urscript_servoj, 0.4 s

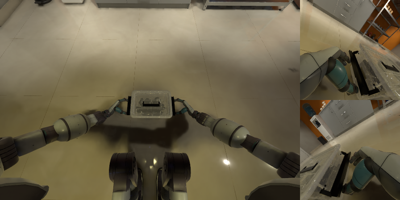R joints 50 50 -56 82 12 22 97, 583 -207 74, 3 88 -47, 100 -6 -6, 90, tips 22 3 153, 29 113 155, 6 113 155. L joints 62 52 -75 83 34 24 81, 583 187 74, -1 -88 -47, -100 -3 7, 90, tips 21 -2 153, 30 -113 155, 6 -113 154. Torso joints 17. Base. Head 0 69. Camera 322 0 918, 36 0 -93, 0 -100 0
servoj([0.8711, 0.8758, -0.9731, 1.4346, 0.2020, 0.3805, 1.6945]) # right
rq_move(63) # right
set_thumb([0.022, 0.003, 0.153]) # right
set_index([0.029, 0.113, 0.155]) # right
set_middle([0.006, 0.113, 0.155]) # right
servoj([1.0867, 0.9162, -1.3041, 1.4405, 0.5968, 0.4149, 1.4181]) # left
rq_move(61) # left
set_thumb([0.021, -0.002, 0.153]) # left
set_index([0.030, -0.113, 0.155]) # left
set_middle([0.006, -0.113, 0.154]) # left
set_torso([0.017])
set_base([0.000, 0.000, 0.0000])
set_head([0.0014, 1.1991])

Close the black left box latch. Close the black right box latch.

servoj([0.8529, 0.9234, -0.9510, 1.5161, 0.2167, 0.3415, 1.6966]) # right
set_thumb([0.021, 0.004, 0.153]) # right
set_index([0.029, 0.112, 0.155]) # right
set_middle([0.006, 0.112, 0.154]) # right
servoj([1.0794, 0.9645, -1.2820, 1.5190, 0.6170, 0.3785, 1.4038]) # left
set_base([0.000, 0.000, 0.0001])
set_head([0.0035, 1.1980])
